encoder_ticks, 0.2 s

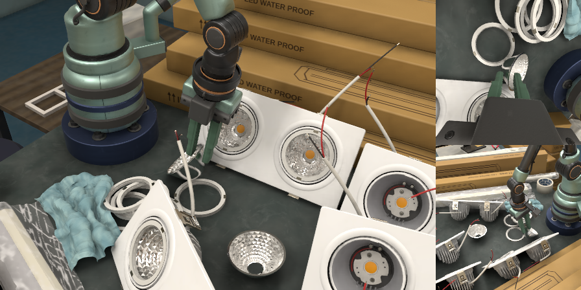R joints -26 8 145 39 80, 188 93 61, -19 -9 -98, -78 -58 21, 18. Camera 762 -181 581, -69 37 -62, 47 88 0
1748,2142,3695,2495,2957,18

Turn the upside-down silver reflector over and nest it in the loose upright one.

1748,2142,3694,2495,2957,15
